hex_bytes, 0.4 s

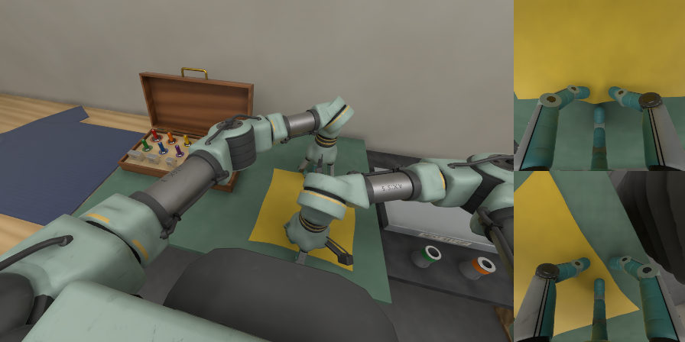R 115 522 197, 0 100 0, -98 0 -20, 33, tips 0 -24 146, 21 12 146, -21 13 146. L 197 521 448, 0 100 0, -98 0 -21, 33, tips 0 24 146, 21 -13 146, -21 -12 146. Base. Head 15 48. Camera 1386, 0 75 67, 100 0 0

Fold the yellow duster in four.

7D17EF804800800800D798008458077C17DD7FE83F7E180882881A804800800800DAC8007B58077D9829808842824801800800800800800
